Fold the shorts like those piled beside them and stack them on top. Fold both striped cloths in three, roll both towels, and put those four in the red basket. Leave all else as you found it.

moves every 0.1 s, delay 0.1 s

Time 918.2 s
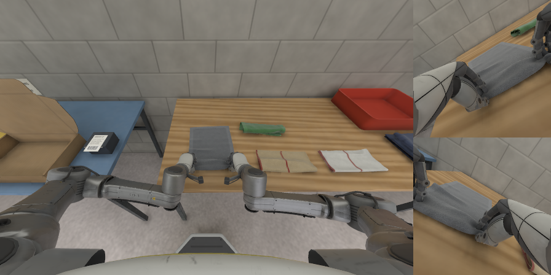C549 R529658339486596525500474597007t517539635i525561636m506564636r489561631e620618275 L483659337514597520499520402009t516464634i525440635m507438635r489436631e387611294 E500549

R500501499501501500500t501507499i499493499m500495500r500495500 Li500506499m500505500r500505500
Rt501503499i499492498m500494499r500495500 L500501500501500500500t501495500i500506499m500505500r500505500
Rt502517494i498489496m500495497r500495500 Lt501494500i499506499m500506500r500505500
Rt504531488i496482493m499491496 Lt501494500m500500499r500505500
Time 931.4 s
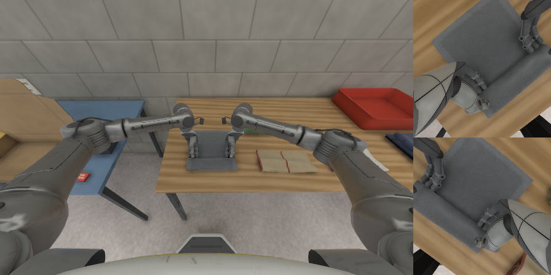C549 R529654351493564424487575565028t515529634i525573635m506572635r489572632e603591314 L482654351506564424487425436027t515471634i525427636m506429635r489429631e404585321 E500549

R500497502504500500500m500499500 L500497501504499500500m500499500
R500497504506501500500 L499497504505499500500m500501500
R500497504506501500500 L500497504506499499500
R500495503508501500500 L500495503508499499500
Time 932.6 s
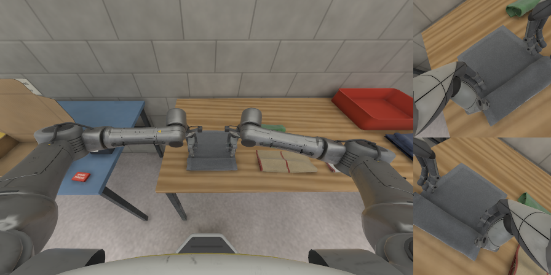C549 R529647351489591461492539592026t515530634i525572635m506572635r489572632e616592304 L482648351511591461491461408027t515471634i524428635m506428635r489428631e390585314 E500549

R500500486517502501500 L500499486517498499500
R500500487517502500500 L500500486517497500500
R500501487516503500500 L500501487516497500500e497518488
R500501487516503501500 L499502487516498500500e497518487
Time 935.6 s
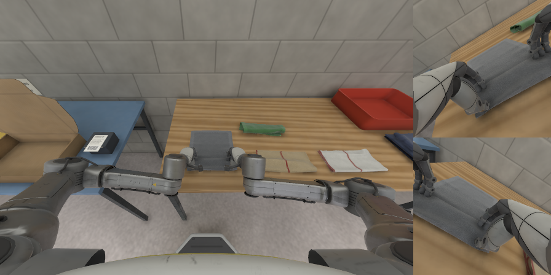C549 R529658343486599508498492600027t515530634i525573635m506573635r489573631e620612284 L483658343515599508498508400029t515471634i525427635m506426635r489426631e387606299 E500549

R500501499499499500500t501504500i500494500m500495500r500495500 Lt501496500i500504500m500504500r500505500
Ri500495500m500495500r500495500 Lt501496500i500505500m500504500r500505500
R500501499499500500500t501503500i500494500m500495500r500496500 L499501499499500500500m500504500r500505500
Rt501504500i500494500m500495500r500495500 Lt501496500i500505500m500504500r500505500
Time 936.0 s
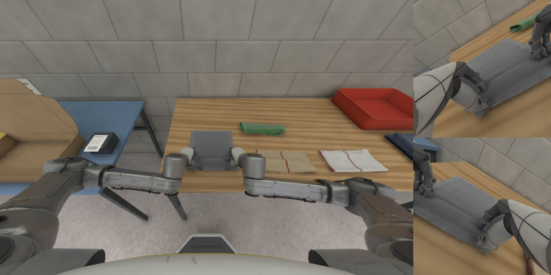C549 R529658343486599507497492600018t516533634i525568636m507568635r489567631e620611284 L483658343515599507498508400020t516467634i525432635m506431635r489431631e387606299 E500549

R500501499499500500500i500494500m500495500r500495500 Lt501496500i500505500m500504500r500505500
R500501499498500500500t501504500i499493499m500495500 L500502499499500501500t501495500i500505500m500504500r500505500
Rt501505500i499492499m500495500r500495500 Lt501495500i500506500m500504501r500505500
Rt501505500i499493499m500495500r500495500 L500502499499500500500t501494500i500507500m500504501r500506500
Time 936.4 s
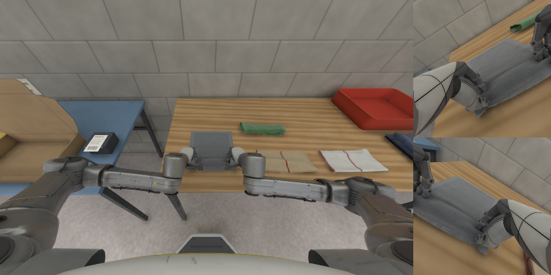C549 R529658343486599506498493600010t516536634i525562636m507563635r489562631e620611284 L483658343514599506498507400014t516465635i525436636m507435635r489437632e387605300 E500549

Rt501505500i500494500m500495500r500495500 Lt501493499i500507499m500505500r500506500
Rt501506500i500494499m500495500r500495500 Lt501497499i499508499m500506499r500506499
Rt501507500i500494499m500499500r500495500 Li499508498m500502499r500507499
Rt501507499r500495500 Lt501495499i499506499m500502499r500505499
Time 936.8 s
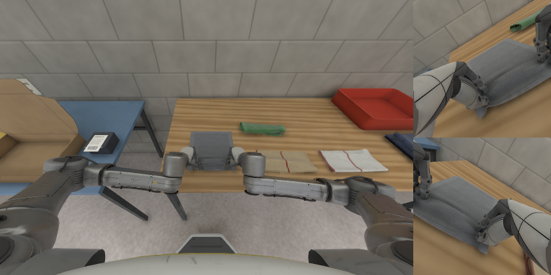C549 R529658343486599506498494600003t516539635i525556636m507559636r489556631e620611284 L483658343514599506498506400008t516464635i526442637m507438636r489442632e387605300 E500549

Rt502518494i497490496m499494498 Lt502481495i498508496m499505498
Rt504530487i495483493m499490496 Lt504469488i496514493m499508497
Rt505540480i493477489m499487494 Lt505462482i495519490m499511495
Rt505539480 L499502499499500500500t505463482r500502500
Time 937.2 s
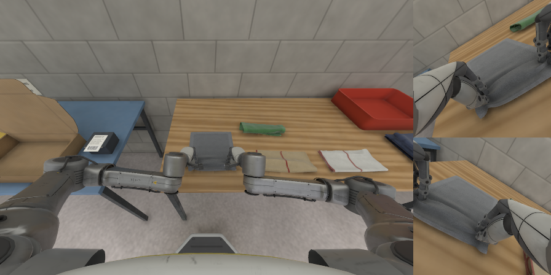C549 R529658343486599505498494600000t517540636i525555636m506558636r489552631e620611285 L483658343514599506497506400003t517461635i525445635m506439635r489446632e387605300 E500549

Rt505539480 Lt505464482
Rt505538480 Lt504464482
Rt505538481 Lt505464482
Rt505538481 Lt505464482
Rt505538481 Lt505464482m500511495
Rt505538481 Lt505464482
Rt505538481 Lt505464482r500502499
R500501498499500500500t505539481 Lt505464482
R501499498497500500500t505539481 L499500498497501500500t505464482
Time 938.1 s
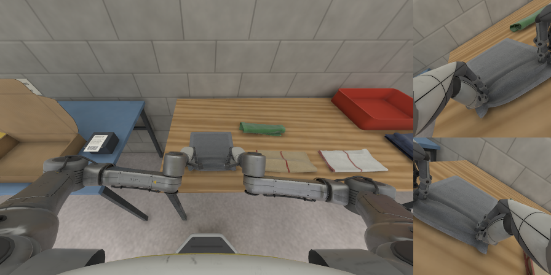C549 R529658343486599505498494600000t517541635i526554636m507558635r489551631e620611285 L483658343514599505497506400002t517460634i525445635m507439635r489447632e387605300 E500549

R501496499494499500500t505538481 L499497498494501500500t505464482e499489508
R501494499493499500500t505538481 L499494498492501500500t504464482
R500492499492499500500t505538481 L499493499492501501500t504464482
R500491498490499500500t505538481 L499491498490501501500t504464482
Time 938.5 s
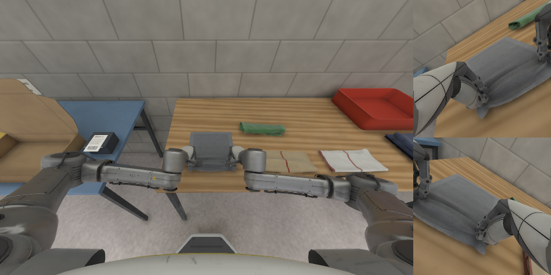C549 R529656342486599499497501600000t517541635i526554636m506557635r489551631e621608287 L483657342514599498496499400001t517459634i525445636m507440635r489447632e387601302 E500549

R500489498487498499500t505538481e500480519 L499490498487502501500t504464482
R501489498486498499500t505538481e500477520 L499490497486502500500t504464482i495520490
R500490498486498499500t505538481 L499489498486502500500t504464483
R500492496486498500500t505538481 L499491496486502501500t504464483
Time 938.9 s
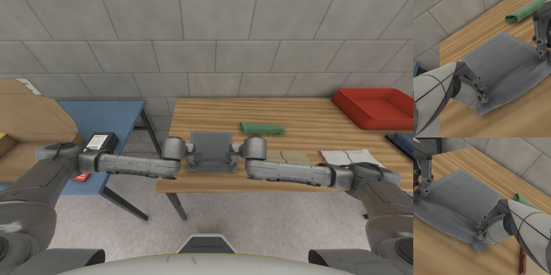C549 R529653341487597482494518598000t517541635i526554636m506557635r489551631e621602293 L482654341513597482494482402001t517459634i525445636m507440635r489448631e386595306 E500549

R500493495487498500500t505538481 L500492496487502501500t504464482
R500493495488498499500t505538481 L500494495488502501500t505464482i495521490
R500494495488498499500t505538481 L500494495488502500500t505464482
R499494495488498500500t505538481 L499495495488502500500t505464482
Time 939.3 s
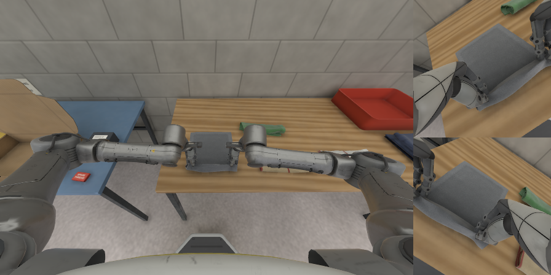C549 R529650338488592464492536593000t517541635i526554636m506556635r489551631e620596298 L482650338512592463492464407001t517459634i525444636m507440635r489448631e387589310 E500549

R500495496488498500500t505538481 L500495496488501501500t505464482m499511495
R500496496488498499500t505538481 L500496496489502501500t505464482
R500497497488499499500t505538481 L500497496488502501500t505464482
R499497496488498500500t505538481 L499497497488502500500t505464482
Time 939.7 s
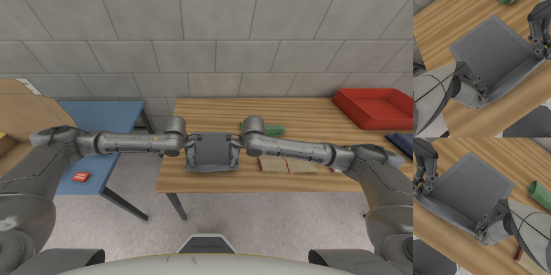C549 R529648336490585448490551585000t517541635i526554636m506556635r489551631e619592302 L482649336510585448490449415000t517459634i525445636m507441635r489448631e389585313 E500549

R500497496488498500500t505538481 L500497497488502500500t505464482
R500497496488498499500t505538481 L500498496488502501500t505464482
R500498497489499499500t505538481 L500498496489502501500t505463482
R500498498493499500500t505538481 L500498498493501500500t505463482
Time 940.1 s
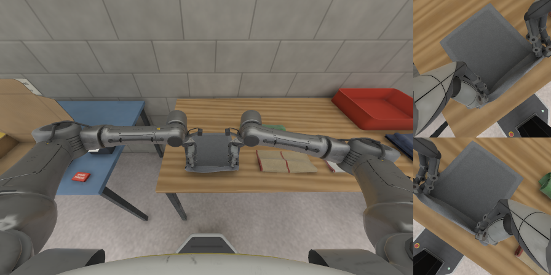C549 R529647334492574434488565575000t517541635i526554636m506556635r489551631e616590306 L482647334508574433488434425000t517460635i525445636m506441635r489448631e391583316 E500549

Rt505538481 Lt505463482
Rt505538481 Lt505463482
Rt505538481 Lt505463482
Rt505538481 Lt505463482
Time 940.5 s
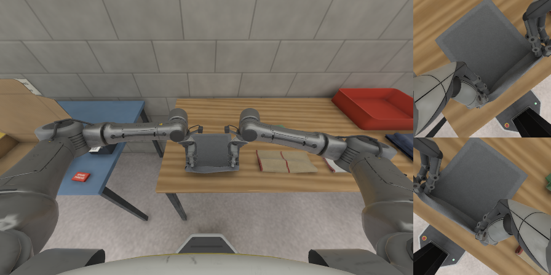C549 R529646333492570429487570570000t517541635i526554636m506556635r489551631e615589307 L482647334508570429487430430000t517460635i525445636m506441635r489448631e392582316 E500549

Rt505538481 Lt505463482
R500501501499500499500t505538481 L499500501499500501500t505463482
R500502504497500499500t505538481 L499502504497500501500t505463482
R500503507495499500500t505538481 L500503506495501500500t505463482
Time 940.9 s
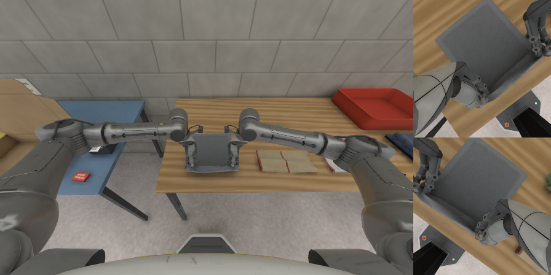C549 R529647334493569428488571570000t517541635i526554636m506556635r489551631e614589307 L482647334507569428488429431000t517460635i525445636m506441635r489448631e393582317 E500549

R500503508494499500500t505538481 L501503507495501500500t505463482
R500502508495499500500t505538481 L500503507495501500500t505463482
R499502507495499499500t505538481 L500502507495501500500t505463482
R500502507496499499500t505538481 L500502507496501500500t505463482e511498507
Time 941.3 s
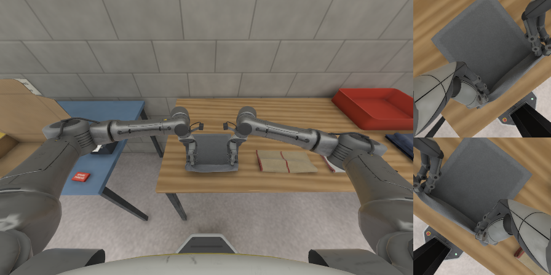C549 R529648337493563423487576564000t517541635i526554636m506556635r489551631e611589309 L482649337506563423487424436000t517460635i525445636m506441635r489448631e396583318 E500549

R500502507498500500500t505538481 L500502507t505463482
R500502508t505538481 L499502507t505463482
R500502508t505538481 L499502507500500500500t505463482
R501502507t505538481 L499502507t505463482
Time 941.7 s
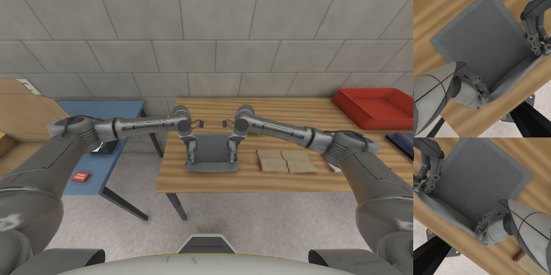C549 R529649341494561421487578561000t517541635i526554636m506556635r489551631e608590312 L482649340506561421487422439000t517460635i525445636m506441635r489448631e398582320 E500549

R501502507t505538481 L500502508t505463482
R500502508t505538481 L500502507t505463482
R500502508t505538481 L499502507t505463482
R500503507t505538481 L499503507t505463482
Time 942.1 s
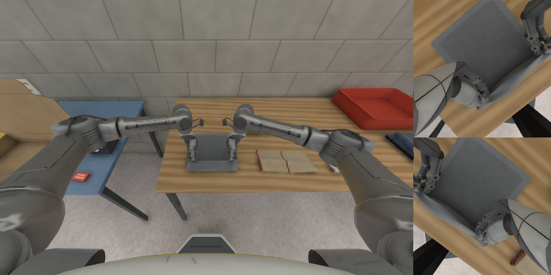C549 R529650344494561421487578561000t517541635i526554636m506556635r489551631e606590313 L482651344506561421487422439000t517460635i525445636m506441635r489448631e400582321 E500549

R500504506t505538481 L499504508t505463482
R501505507t505538481 L500504507t505463482
R501505507t505538481 L500504507t505463482
R500504507t505538481 L500505507t505463482
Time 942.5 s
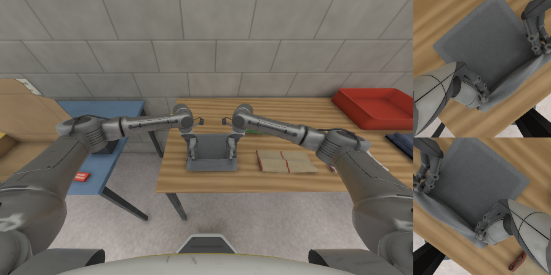C549 R529652347494561421487578561000t517541635i526554636m506556635r489551631e604590314 L482652347506561421487422439000t517460635i525445636m506441635r489448631e402583321 E500549

R500504507t505538481 L499505507t505463482
R500504507t505538481 L499505507t505463482
R500505507t505538481 L499504507t505463482i495521490
R500504505t505538481 L500503505t505463482
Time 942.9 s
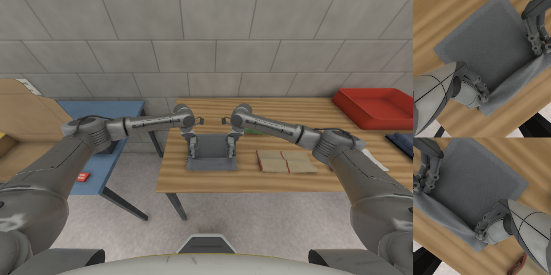C549 R529654351494561421487578561000t517541635i526554636m506556635r489551631e602591315 L482655351506561421487422439000t517460635i525445636m506441635r489448631e405584322 E500549

R500501502t505538481 Lt505463482
Rt505538481 Lt505463482
Rt505538481 L499499499t505463482
Rt505538481 Lt505463482
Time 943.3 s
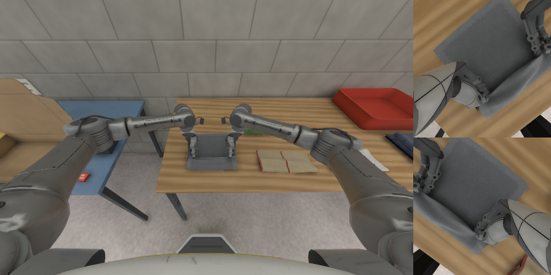C549 R529655352494561421487578561000t517541635i526554636m506556635r489551631e601591315 L482656352506561421487422439000t517459635i524445636m506441635r489448631e406584322 E500549

Rt504534484i494482491m500492496r500502500 L499499499t504467484i496518491m499508496r500499500
R500498498501500500500t501517493i497496498m500501499r500509500 L500498498501500500500t501484493i499504497m500500499r500491501
R500497497502500500500t499496498i500511499m500512500r500521502 L500496497502500500500t499504498i500491499m500491500r500487500
R501496497502500500500t498488499i499516499m499513500r500515501 L499496497502500500500t498511500i500484501m501488500r500482501
R500496497502500500500t498485500i499518500m500514501r500508499 L499496497502500500500t498514501i499483500m500489501r500489499
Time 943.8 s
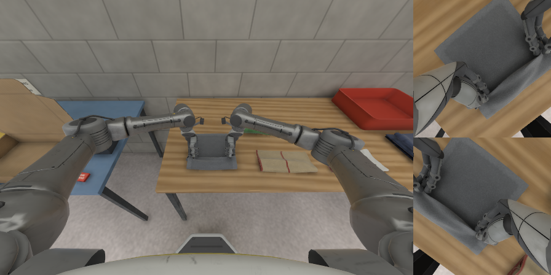C549 R529655352494562422487577563001t517543634i526559636m507560634r489560632e602591315 L482655351506562422487423438002t517458633i525442635m506438635r489440632e405584322 E500549

R500496498502500500500t498489501i499510500m500507501r500504499 L500497497502500500500t498510501i500489500m500493501r500493500
R500497498t499497501i500502500m500502501 L500497497502499500500t500503500i500497500m500495501
R500497497502500500500 L500497498502499500500i500501500
R500497498503501500500t500501500i500498500 L500497499502500500500
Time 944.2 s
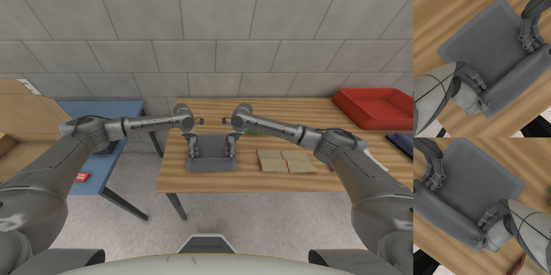C549 R529654351494564424487575564028t515528634i525573635m506572635r489571631e603591314 L482654351506564424487425435028t515471634i525427635m506428635r489429632e403583322 E500549

R500497501504501500500 L500497501504500500500
R500497503505501500500 L500497503506499500500m500501500
R499497504506501500500 L500497504506499499500
R500494502509501500500e507495498 L499494502508499499500m500502500
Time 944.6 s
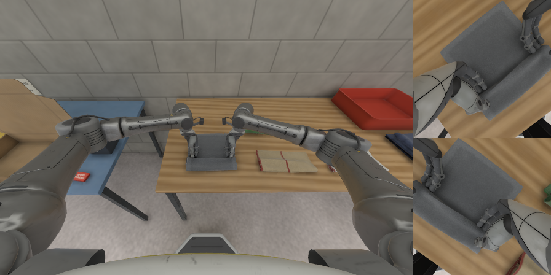C549 R529653352493568427488572569026t515529634i525572635m506572636r489572632e605590313 L482653352507568427488428431028t515471634i525428635m507426636r489428632e402583321 E500549

R500489499513502501500 L499489499512498500500
R501485497516502501500 L499485496516498500500
R501484495516502501500 L500484495517498499500
R500486493516502500500 L500487493517498499500
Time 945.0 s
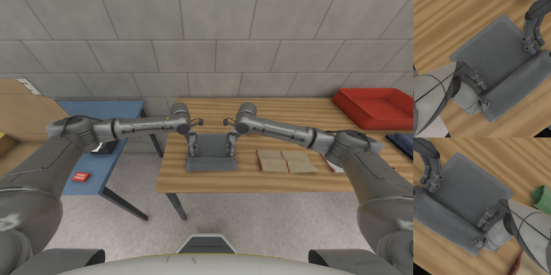C549 R529650353491580440489559580026t515529634i525571635m506572636r489572632e610588310 L482650353508579440489441420027t515471634i525428635m507428636r489428632e397581319 E500549

R499493490516502500500 L499493490516497499500
R500498487516502501500 L499498487515498499500e487507489
R500500485516503501500 L499500485515498499500e490510489
R500500485516503501500 L500500485516498499500
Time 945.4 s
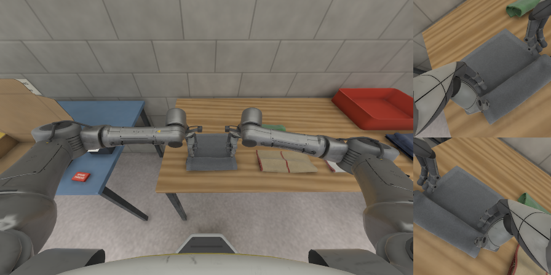C549 R529647351489591461491539592026t515529634i525571635m506572636r489572632e617590305 L482647350511591460491461408027t515471634i525428635m507428636r489428632e390583315 E500549

R500500485515502500500 L500500485516498499500
R500500486515502500500 L500500485516498499500
R499501486516502501500 L500501486515497500500
R500501486516502501500 L500502486515497500500
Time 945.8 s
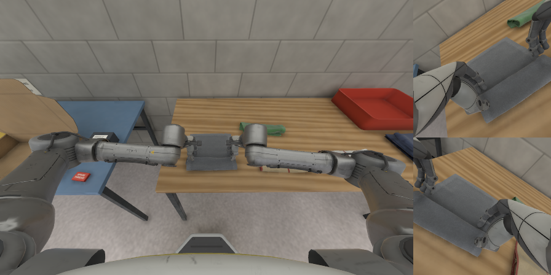C549 R529647346487598483495517598026t515529634i525571635m506572636r489572632e621597297 L482647346513598483494484402027t515471634i525428635m507428636r489428632e386589309 E500549

R500501486516502500500 L500501486516498500500
R500502486516502500500 L499502486516498499500e499520486
R499502486516502500500 L499502486516498499500e500520486
R499502489512502500500 L500502489513498500500e502516490
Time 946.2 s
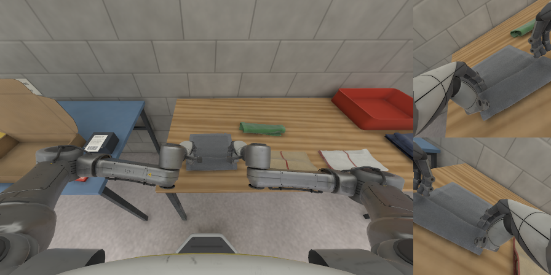C549 R529647342486599506497494600026t515529634i525571635m506572636r489572632e622605288 L482647342514599505497506400027t515471634i525428635m507428636r489428632e386598304 E500549

R500501494506501500500 L500501494e502509495
hold
R500501500500500500500
hold
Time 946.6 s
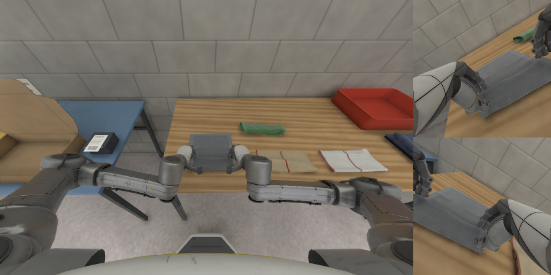C549 R529647340486597517499482598026t515529634i525571635m506572636r489572632e622609283 L482648340514597517499517402027t515471634i525428635m507428636r489428632e386602301 E500549

hold
R499504495499500500500t500497500i500503500m500503500r500504500 L501504495t499503500i500496500m500496500r500496500
R498509493t499495500i500505500m500505500r500506500 L502509492499500500500t499505500i500495500m500495500r500495500
R499512491499500500500e499504497 L501512490498500500500
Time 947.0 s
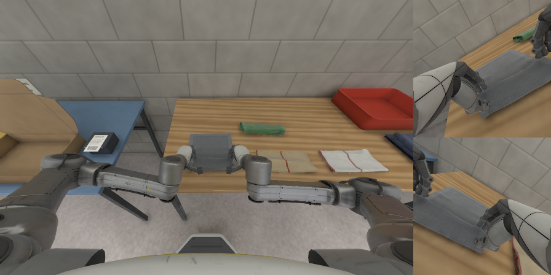C549 R529648339486598517499483599027t515529634i525572635m506572636r489573632e622610283 L482649339514598517499517401028t515471634i525427635m507427636r489427632e386603301 E500549

R499512492499500500500r500502500 L500512490
R500511495499500500500 L500511493
R499510497 L500510497
R500510499 L500510499
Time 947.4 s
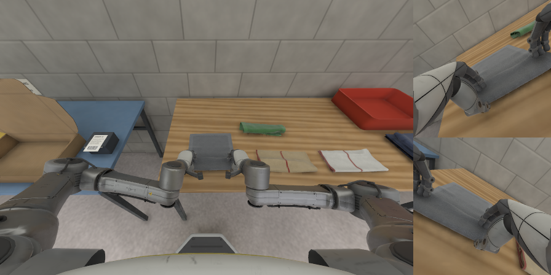C549 R529653337486598515499485599036t514525634i525576635m506577636r489577632e622612281 L483653336514598515499515401036t514476634i525423635m507423636r488423632e387606298 E500549

R500509499 L500509500e500500499
R500507499 L500507499
R500505499 L500505499
R500504499 L500504499
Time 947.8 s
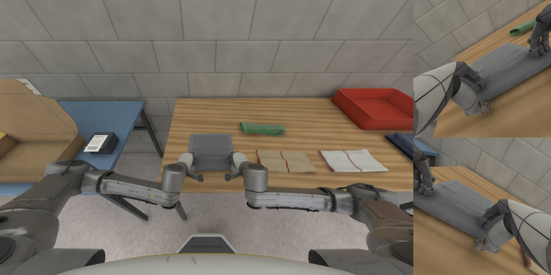C549 R529657336486598515499485599036t514525634i525576635m506577636r489577632e621613279 L483658336514598515499515401036t514476634i525423635m507423636r488423632e387607298 E500549

R500503499 L500503499
hold
L500502499r500499499
Rm500500499
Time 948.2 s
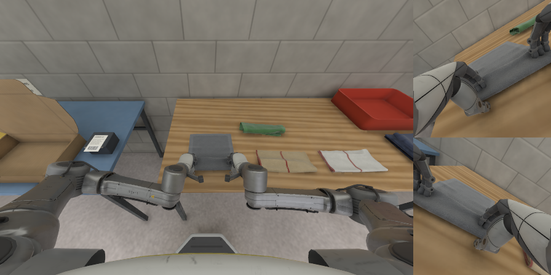C549 R529659337486598515499484599036t514525634i525576635m506577635r489577632e621614279 L483659336514598515499516401037t514476634i525423635m507423635r488423632e387608297 E500549

hold
Rt501503500i500498500m500498500r500498500 Lt500498500i500502500m500502500r500501500
R500501500501500500500t501506500i500495500m500497501r500494500 L499501500500500500500t501495500i500505500m500505500r500503501
R500500501502500500500m500496501 L499501501501500500500r500504501
R500500501502500500500t501505500i500495500m500496500r500494500 L500501501502500500500t501496500i500505500m500505500r500504500
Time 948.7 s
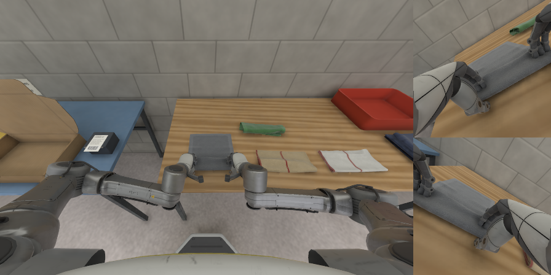C549 R529659337486598516499484599032t515527634i525575635m506576635r489575632e621614279 L483659336514598516499516401033t515474634i525424636m507424635r488423631e387608297 E500549

R500501500502500500500t501504500i500495500m500495500r500494500 L500501501503500500500t501497500i500506500m500505500r500505500
R500501500503501500500t501504500i500495500m500495500r500494500 L499501501503500499500t501497500i500506500m500505500r500505500
R500501501503501500500t501504500i500494500m500496500r500494499 L499501501503499499500t501497500i500506500m500505500r500505500
R500500501503501500500t501504500i500494500m500495500r500493499 L500501501502499500500t501497500i500506499m500505500r500505500
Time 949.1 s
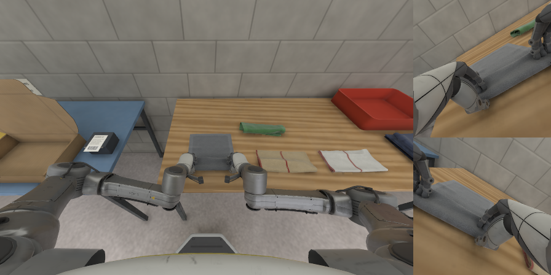C549 R529659338486597520499480598020t516533634i525569636m506570635r489568632e621615278 L483659337514597520499520402023t515469634i525430636m507430635r488429631e387609296 E500549

R500500501503500500500t501504500i500494499m500496500 L500501501502500500500t501497500i500507499m500505500r500505500
R500500501503500500500t501504500i500493499m500496500r500495500 L500501501503500500500t501497500i500506500m500505500r500505500
R500500501502501500500t501505500i500494500m500496501r500495500 L499501501503499500500t501496500i500505500m500505500r500505500
R500500501503501501500t501506500i500495500m500496500r500495500 L499501501503499500500t501496500i500506500m500505500r500506500
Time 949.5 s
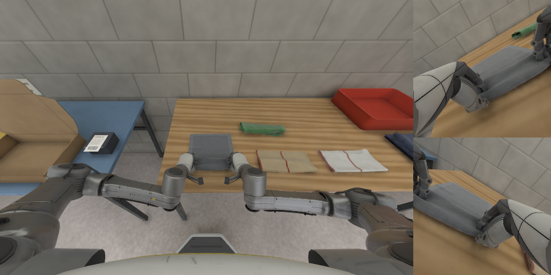C549 R529659339486596524500476597012t516536635i525563635m506566635r489562631e621616277 L483659338515596524500524403014t516466634i525437636m507435635r489434632e387610296 E500549

Rt501507500i500494500m500495500r500494500 Lt501495500i500507500m500505500r500506500
R500501500502500500500t501507499i500493499m500494499r500494500 L500501500501500500500t501494500i500506500m500506500r500506500
Rt501508499i499493499m500494499r500494499 L500501500t500498499i500508498m499506499r500507499
Rt501504499i499494498m500493499r500495499 Lt501489497i499507497m499504498r500508499
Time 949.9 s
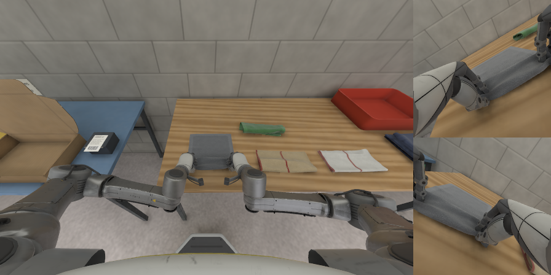C549 R529658339486595527501473596004t517539636i526557636m507562636r489557632e620617276 L483659339514595527500527404010t516466635i525442637m507438636r489440632e388611295 E500549

Rr500496499 Lt503474492i496514495m499508496r500507499
Rt502512496i498494498m500497498 Lt505462485i495518492m499511495
Rt503526491i497488495m499494496 Lt505462483i495520491
Rt505538483i495482491m499490494 Lt505464483m500510496
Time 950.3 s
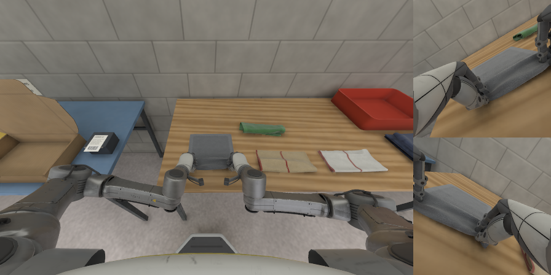C549 R529658340486595528501472596003t516538636i526555636m507560636r489553632e620617276 L483659339514595527500527404002t516462635i524446636m506442635r488447632e388611295 E500549

Rt506541480i494479490m499488494 Lt505463482i496521489m500510495
Rt505540480 Lt505463482m500511495
Rt505539481 Lt505463482
Rt505539481 Lt505463482
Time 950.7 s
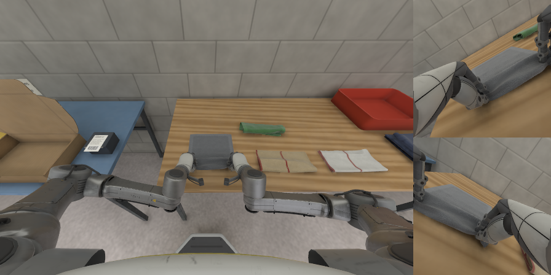C549 R529658339486595528500472596000t517541635i525555636m507560636r489552632e620617276 L483659339514595527500527404001t517461635i525446636m507442635r488447632e388611296 E500549

R501501500499500500500t505539481e501497505 Lt505463482
R501498501494500500500t505539481 L499498501495500500500t505463483e498492507
R501495503490499500500t505539481 L499495502490501500500t505464482
R501493503487499499500t505539481 L499493503487502500500t505464482
